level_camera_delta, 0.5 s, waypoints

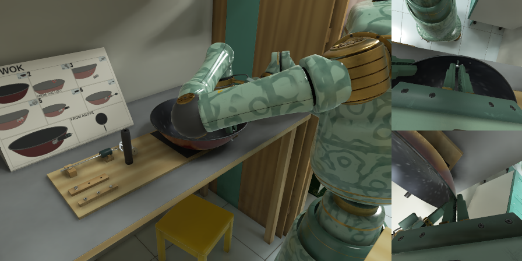R 173 438 845, -52 72 -46, 83 56 -6, 5. L 110 439 775, 21 95 -23, -75 0 -66, 8. Base. Camera 537, 0 50 87, 100 -1 0

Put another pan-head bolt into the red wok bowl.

R501500500500501499495 L502502498500500500492 B500500500
